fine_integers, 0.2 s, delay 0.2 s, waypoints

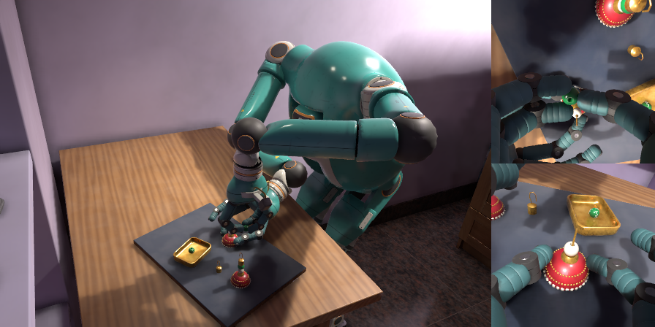R 535 247 37, 91 24 -33, 32 -92 22, 47, tips 0 -27 146, 12 57 146, -12 19 147. L 532 305 85, 0 0 -100, 100 -4 0, 3, tips 0 12 129, 12 -9 131, -12 -7 129. Base. Camera 902 924 663, -44 -75 -49, -87 49 4
53534,24664,3745,-24768,-6245,-18084,4742,0,-2665,14553,1152,5709,14639,-1151,1866,14667,53216,30454,8536,22582,21778,33,257,0,1156,12936,1151,-937,13090,-1151,-686,12928,0,0,0

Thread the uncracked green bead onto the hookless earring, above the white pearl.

53598,24646,3654,-24719,-6285,-18045,4474,0,-2534,14459,1151,5714,14621,-1152,1544,14608,54195,24658,7879,19684,24461,5,87,0,1012,12772,1152,-732,12978,-1151,-754,12923,-62,-1,2
